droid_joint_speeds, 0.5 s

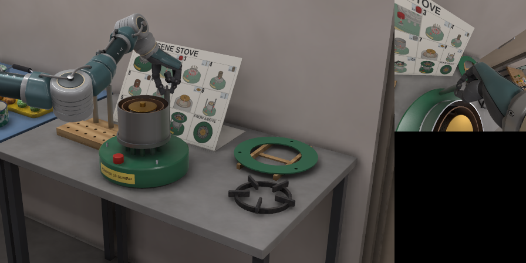R joints 71 67 -56 88 55 -81 47, 602 -442 214, 0 0 -100, 86 -51 0, 4, tips 15 34 125, 15 62 125, 6 45 69, -10 42 62, -21 40 56. Torso joints 619. Base. Camera -745 -1508 840, 75 53 -40, 58 -81 1

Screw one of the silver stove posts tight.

[0.00, 0.00, 0.00, 0.00, 0.00, 0.00, 0.00, 0.91, -0.023, -0.019, 0.005, 0.017, 0.018, 0.004, 0.000, 0.000, 0.000, 0.000, 0.000, 0.000, 0.000, 0.000, 0.000, 0.000, 0.000, 0.000, 0.000]
